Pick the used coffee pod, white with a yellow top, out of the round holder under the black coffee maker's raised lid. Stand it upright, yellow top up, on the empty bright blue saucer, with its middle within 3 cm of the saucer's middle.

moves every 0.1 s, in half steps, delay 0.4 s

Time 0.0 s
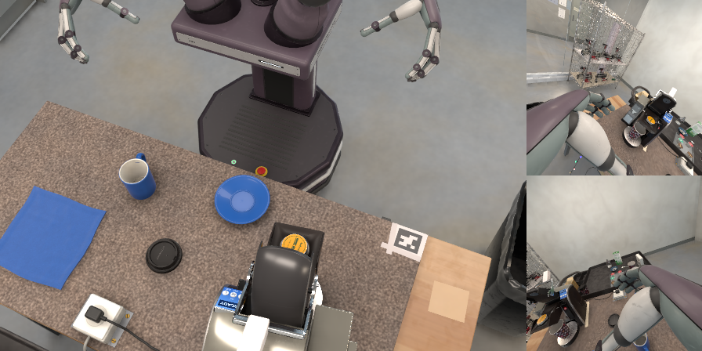C560 R410690445559557444430502428115t515476637i521609641m504609641r487610636l472611618e401651588 L552698434430553453439489579114t515524637i521391641m504391641r487390636l472389618e530648557

hold
Lm500502500
Li498500500m500520499r500512501l500503502
Li496500500m500553482r501549491l498528508
Li495500500m502566459r502571464l501567494
Li496500500m503550444r504561438l505576460
Lr503530450l507547439
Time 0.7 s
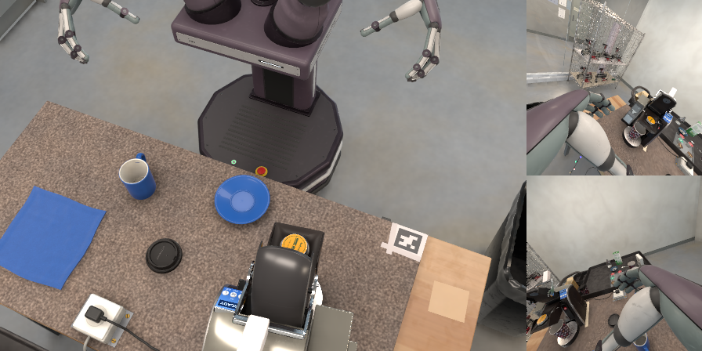C560 R410690445559557444430502428115t515476637i521609641m504609641r487610636l472611618e401651588 L552698434430553453439489579114t515524637i521391641m504396640r487392636l472389618e530648557

Lr501506471l504513453
Lm500501494r500499490l502498483
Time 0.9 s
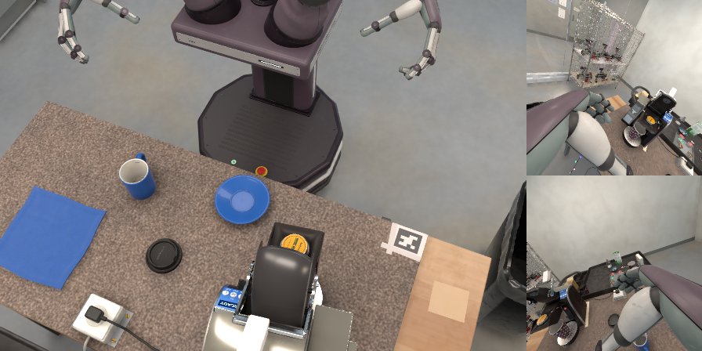C560 R410690445559558444430502428115t515476637i521609641m504609641r487610636l472611618e401651588 L552698434430553453439489579088t515525637i517391641m505453612r489453614l471440622e530648557

Lt500499500i500501500r500499495l501499494
L493504495497498496500t500489502i500512500
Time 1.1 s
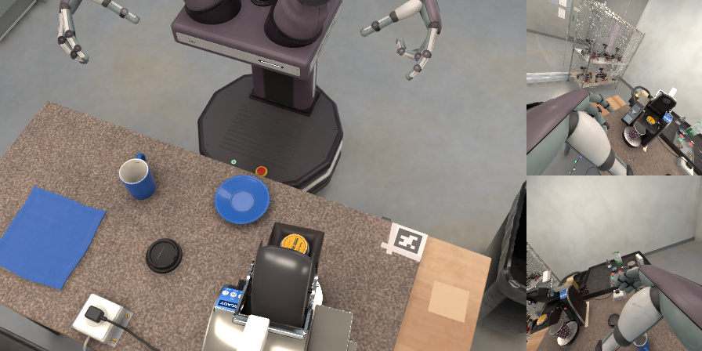C560 R410690445559558444430502428115t515476637i521609641m504609641r487610636l472611618e401651588 L552698434430553453439489579082t515525637i515391641m507464583r491469577l477471574e530648557

L481510485491494494500t500487502i500512500
L462520470485488486500t500485502i500512500
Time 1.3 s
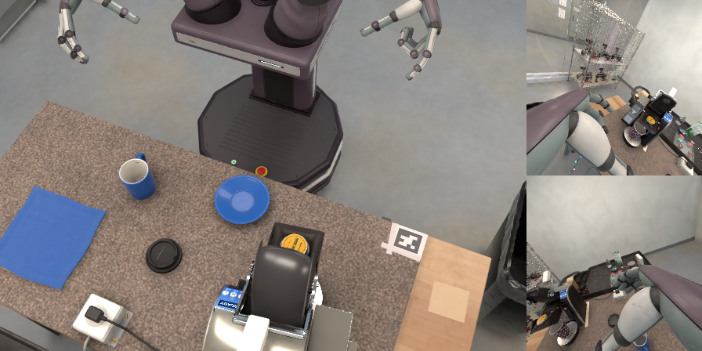C560 R410690445559558444430502428115t515476637i521609641m504609641r487610636l472611618e401651588 L552698434430553453439489579082t515525637i515391641m507465581r491468572l477469566e530648557

L447528453478484480500i500512500
R500498502 L433536437476480472500i500512500
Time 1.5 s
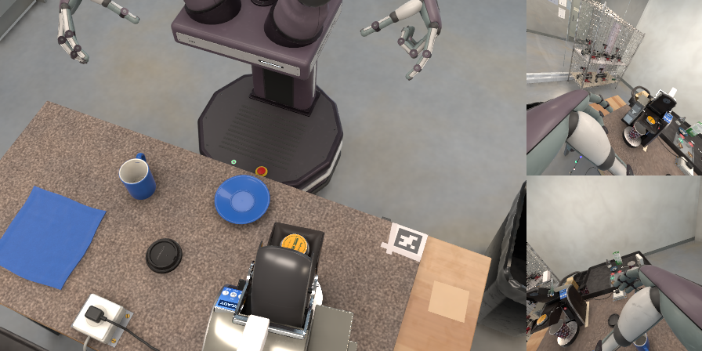C560 R410690445559558444430502428115t515476637i521609641m504609641r487610636l472611618e401651588 L552698434430553452439490578079t515523638i515394641m507465580r491467571l478469563e530648557

L423540425476480468500i500510500
L419542415479480465500t500496498
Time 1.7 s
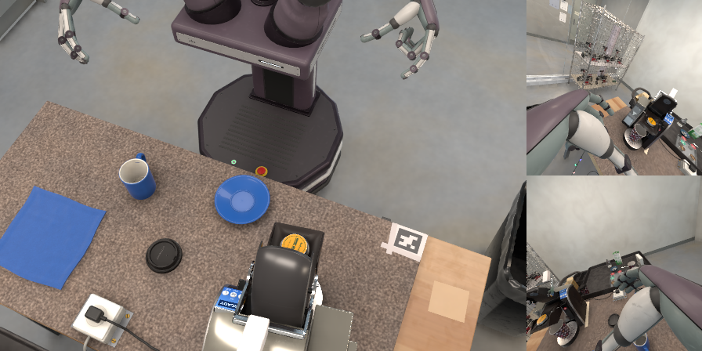C560 R410690445559558444430502428115t515476637i521609641m504609641r487610636l472611618e401651588 L550699432433553448437495577064t515513639i515403641m507465580r491468571l478469563e529648558

L418538409483480464500t500498500i500505500r500500499
R500500500 L421534403489482465500t500483501i501518497m500500497r500500497l500499498
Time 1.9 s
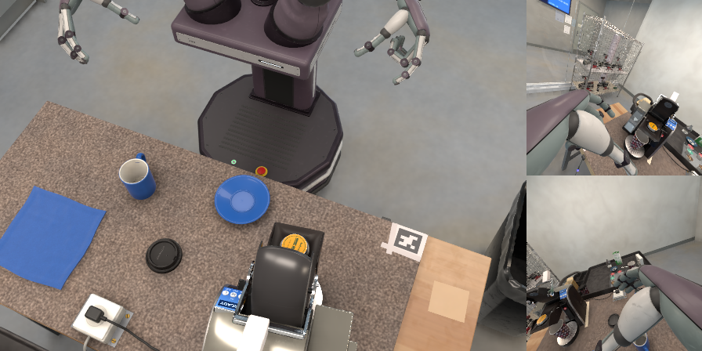C560 R410690445559558444430502428115t515476637i521609641m504609641r487610636l472611618e401651588 L543703424442555439432508573053t515507641i515413641m507465580r491468571l478469563e531649559

L422530398494486469500t500497500i499500500m500499500r500501500l500499500
L425526394501490471500t500499499i500495500m500500501r500500501
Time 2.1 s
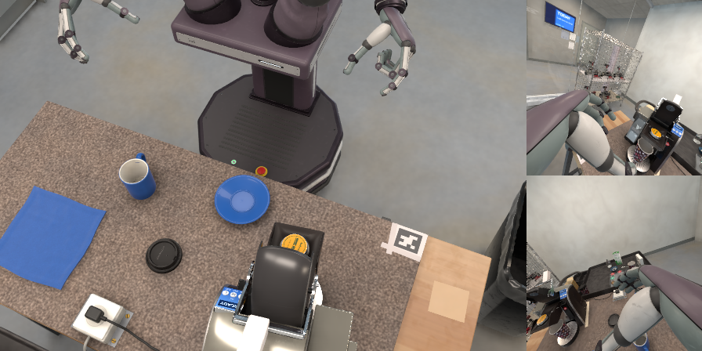C560 R410690445559558444430502428115t515476637i521609641m504609641r487610636l472611618e401651588 L539706419449556434430517569052t515507640i515416641m507465580r491468571l478469563e535648556

L431524391505494475500t500504499l500500501
L436522388512496477500
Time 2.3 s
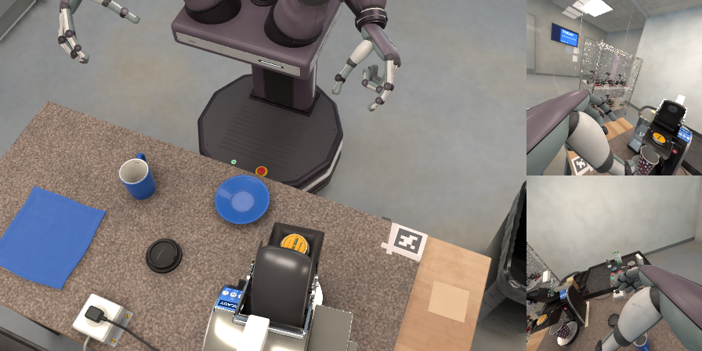C560 R410690445559558444430502428115t515476637i521609641m504609641r487610636l472611618e401651588 L532709410459558430428527564044t515502640i515421640m507465579r491467569l478469562e539647547

L440522385517498481500i500499500
L444524384521502484500
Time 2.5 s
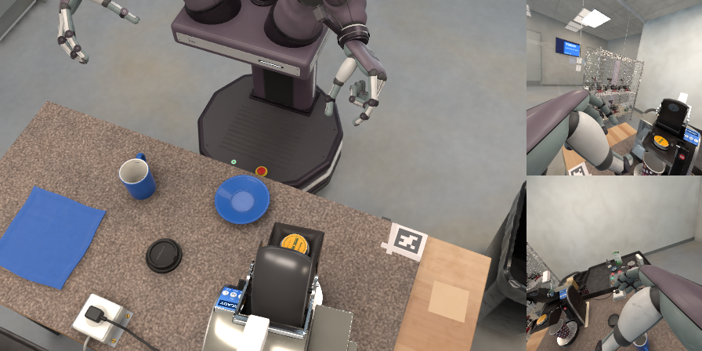C560 R410690445559558444430502428115t515476637i521609641m504609641r487610636l472611618e401651588 L525712398469563429429535562044t515500640i515418640m507465580r491468570l478468562e540645535

L448526384524506487500
L454532382529510493500
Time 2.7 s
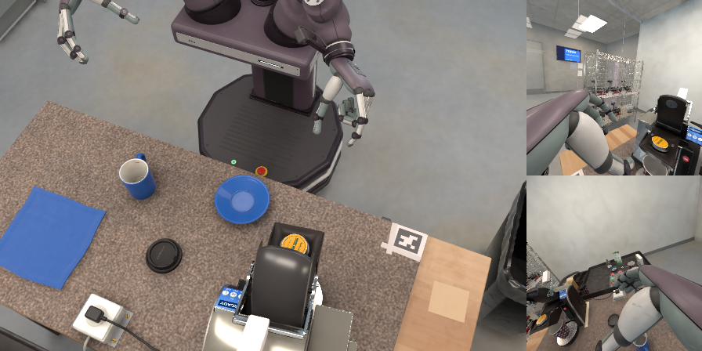C560 R410690445559558444430502428115t515476637i521609641m504609641r487610636l472611618e401651588 L521714391473566430431537562044t515500640i515416640m507465580r491468570l478468562e543646522

L458538384534512498500
L463548391535514502500
